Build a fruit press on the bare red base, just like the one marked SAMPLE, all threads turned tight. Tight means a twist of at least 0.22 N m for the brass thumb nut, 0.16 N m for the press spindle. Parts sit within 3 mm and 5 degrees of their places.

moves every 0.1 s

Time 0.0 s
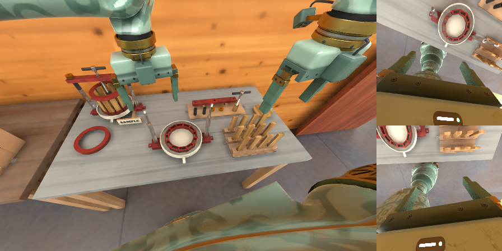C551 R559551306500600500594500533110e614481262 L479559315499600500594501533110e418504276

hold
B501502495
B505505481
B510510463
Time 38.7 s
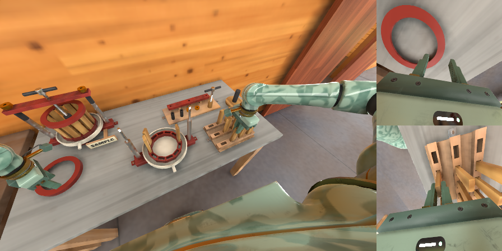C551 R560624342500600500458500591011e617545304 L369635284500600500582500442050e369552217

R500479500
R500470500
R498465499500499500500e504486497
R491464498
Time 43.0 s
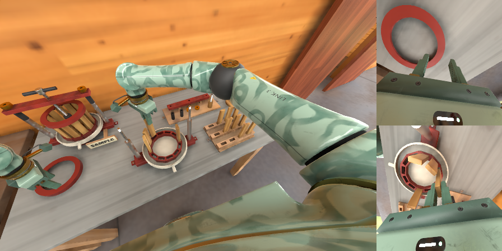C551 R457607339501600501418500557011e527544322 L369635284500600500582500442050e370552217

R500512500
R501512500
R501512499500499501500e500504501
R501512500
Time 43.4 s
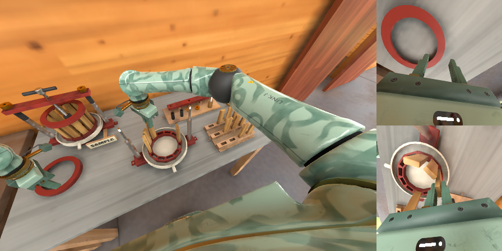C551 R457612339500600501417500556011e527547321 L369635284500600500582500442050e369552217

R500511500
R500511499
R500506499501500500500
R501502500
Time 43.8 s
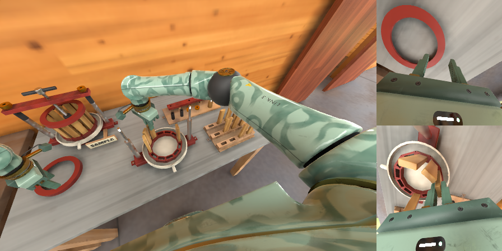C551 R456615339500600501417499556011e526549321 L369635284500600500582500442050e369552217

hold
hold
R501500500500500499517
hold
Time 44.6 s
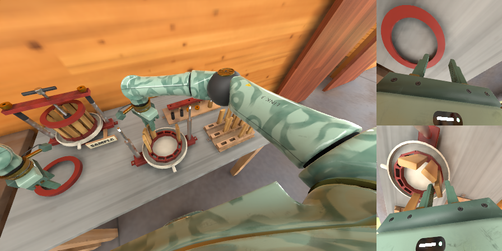C551 R457615339501600501417500556028e526549321 L369635284500600500582500442050e369552217

R500478500
R501466500
R505460501500501500500
R519464507500503500500
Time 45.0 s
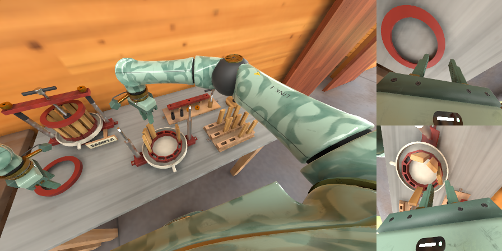C551 R458601339500600502418499557028e528542323 L369635284500600500582500442050e370552217

R535474514500505500500
R546487518499507500500
R551496520499508500500e546492511
R551500520499508500500
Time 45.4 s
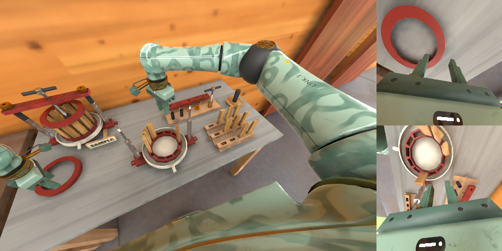C551 R477596348500600501424499565028e545536328 L369635284500600500582500442050e369552217

R552500519500508499500
R553500518500509499500
R553500516499509500500
R554500511499508500500
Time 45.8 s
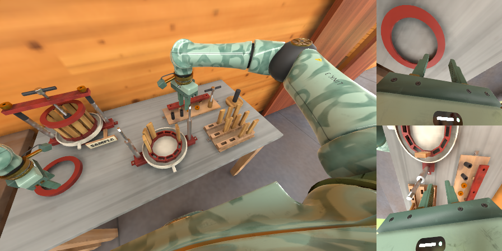C551 R499596355500600501433499574028e565536329 L369635284500600500582500442050e369552217

R555501505500508499500
R555501499500508499500
R555501495500508500500
R555501494499508500500
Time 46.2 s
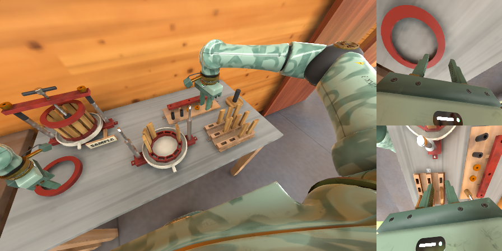C551 R522597355499600502442498582028e586536325 L369635284500600500582500442050e369552217

R555503495499508499500
R553510497499508499500
R550518499500508499500
R542524502500507499500
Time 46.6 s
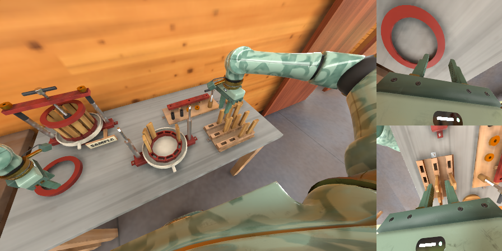C551 R543602355500600501452499588028e603538316 L369635284500600500582500442050e369552217

R535525504500505500500
R525520504500504500500
R517514502
R508507501
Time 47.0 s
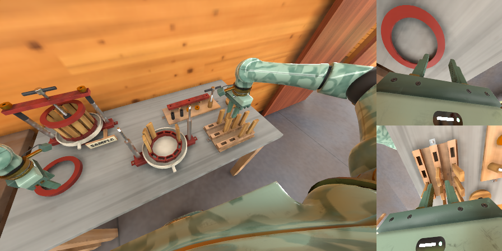C551 R553610357500600501456499590028e609542312 L369635284500600500582500442050e369552217

R503503500
hold
R500499499500501500500
hold
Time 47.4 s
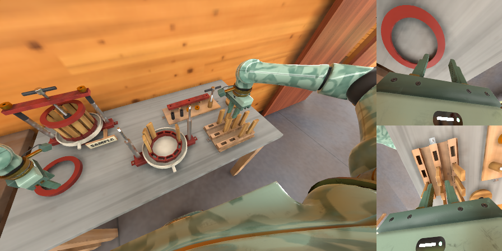C551 R553610357500600501457499590028e610542312 L369635284500600500582500442050e369552217

hold
R500500500
hold
hold
R499500500
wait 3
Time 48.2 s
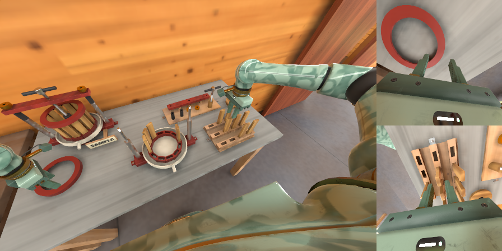C551 R553611357500600501457499590028e609542312 L369635284500600500582500442050e369552217

R500507499
R500516499e497502502
R501522499
R501523500
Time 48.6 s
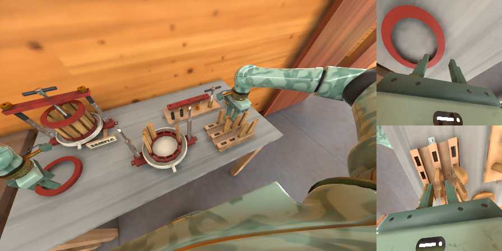C551 R553617357500600500457499590028e608543313 L369635284500600500582500442050e369552217

R501521499
R500515499
R500508500
hold
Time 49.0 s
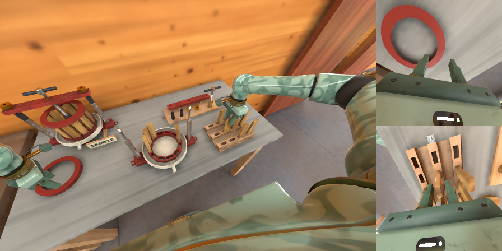C551 R553624357500600500457500590028e607546313 L369635284500600500582500442050e369552217

hold
R500499499500500500472
hold
hold
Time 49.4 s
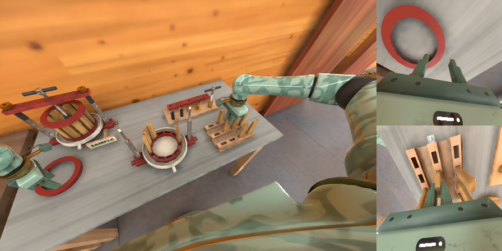C551 R553624357500600500457500590011e607546313 L369635284500600500582500442050e369552217

R500499500
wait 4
R500499499
hold
hold
hold
R500489500
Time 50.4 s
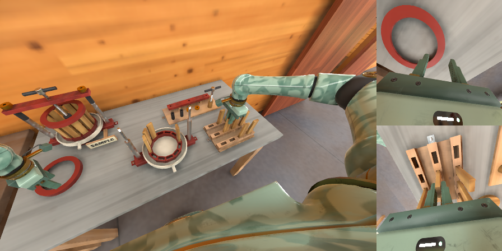C551 R553623357500600500457500590011e607546313 L369635284500600500582500442050e369552217

R500477500
R500467499
R498463499
R489463500
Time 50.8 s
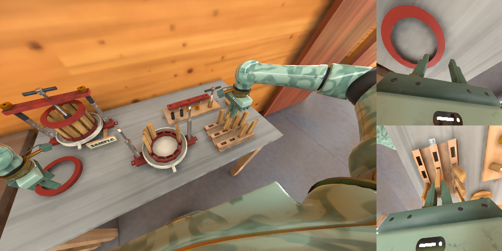C551 R552609357500600501457499590011e609542312 L369635284500600500582500442050e369552217

R478463500
R466465500
R459466500
R455466500e467480520
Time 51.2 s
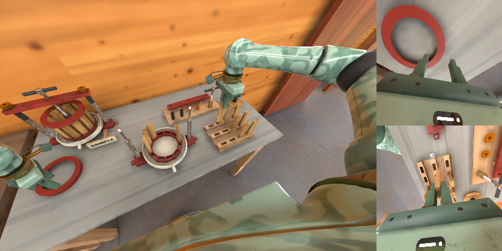C551 R538594356500600501457499590011e602536317 L369635284500600500582500442050e369552217

R454467500
R454466500
R455468500
R452472500
